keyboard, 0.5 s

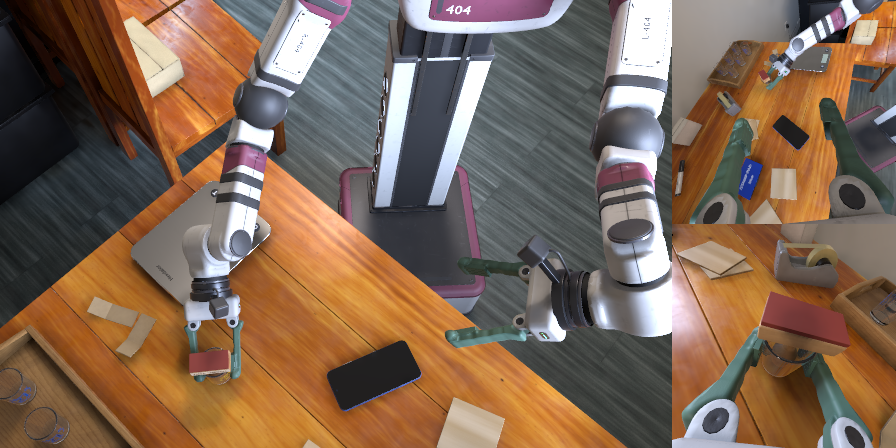R -183 1048 268, 8 47 -88, -100 -1 -9, 41. L 172 748 279, -79 58 19, 24 0 97, 84. Camera 1841, 1 89 46, 100 -1 0

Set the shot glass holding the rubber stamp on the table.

R> z33
